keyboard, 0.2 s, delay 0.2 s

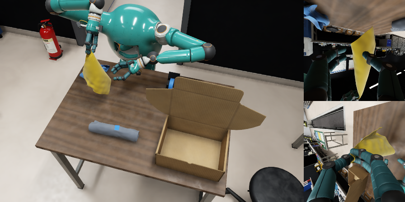R -299 811 901, -19 71 -67, 10 70 71, 0, tips 0 -6 143, 12 -2 142, -12 3 144. L -200 1021 944, -91 35 -21, 23 0 -97, 39, tips 0 29 146, 12 -28 147, -12 -27 147. Base. Camera 1184, 1 80 60, 100 -1 0

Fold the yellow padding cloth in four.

R> a6 s4 i2 q3 j5 L> x1
